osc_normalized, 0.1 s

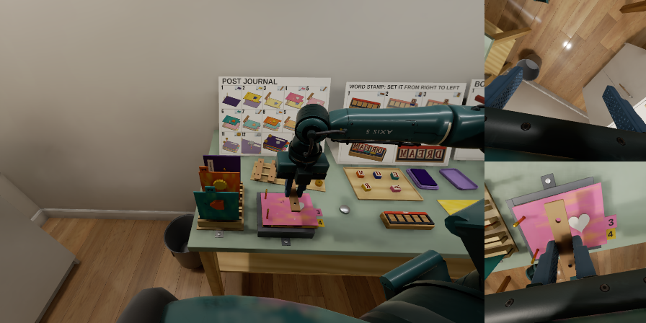R 378 -287 122, 1 0 -100, -41 -91 0, 21. L 321 329 415, 0 0 -100, 0 100 0, 110. Base. Head -22 42. Camera 107 -31 541, 69 -28 -67, -37 -93 0

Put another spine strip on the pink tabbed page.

[0.050, 0.126, -0.011, 0.000, 0.000, 0.000, 1.00, 0.000, 0.000, 0.000, 0.000, 0.000, 0.000, -1.00, 0.000, 0.000, 0.000, 0.000, 0.000]
